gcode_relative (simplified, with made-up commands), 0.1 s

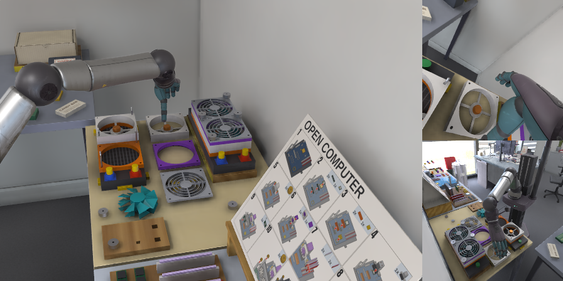R 696 299 81, 8 0 -100, 36 93 3, 96, tips 15 -24 116, 22 118 117, 4 118 118, -13 119 114, -28 115 94. Base. Camera 245 -1001 848, 36 76 -54, 91 -41 2

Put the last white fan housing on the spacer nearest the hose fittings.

G91 G1 X0.3 Y-0.4 Z-4.7 A0.1 B-0.1 C1.6 S96.0
